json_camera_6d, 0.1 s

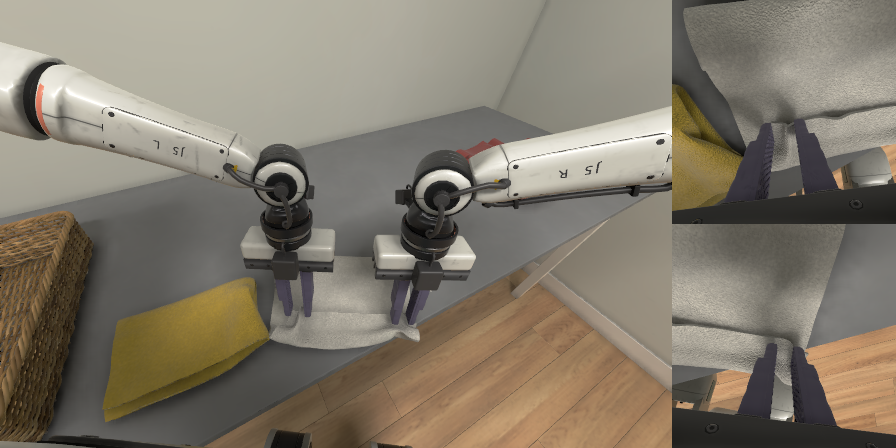R 119 162 429, -1 81 59, 100 1 0, 17. L -69 152 440, -1 81 58, 100 4 -3, 24. Base. Head 6 46. Camera 1234, 0 -70 -72
{"right": {"position": [0.119, 0.162, 0.429], "rotation": [0.008, -0.588, 0.809, 1.000, 0.012, -0.001], "gripper": 0.017}, "left": {"position": [-0.069, 0.152, 0.440], "rotation": [0.048, -0.579, 0.814, 0.999, 0.037, -0.033], "gripper": 0.024}, "base": [0.000, 0.000, 0.000], "head": [0.099, 0.799]}

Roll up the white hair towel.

{"right": {"position": [0.118, 0.162, 0.429], "rotation": [0.010, -0.586, 0.810, 1.000, 0.006, -0.008], "gripper": 0.024}, "left": {"position": [-0.069, 0.151, 0.439], "rotation": [0.049, -0.586, 0.809, 0.999, 0.035, -0.035], "gripper": 0.024}, "base": [0.000, 0.000, 0.000], "head": [0.098, 0.799]}
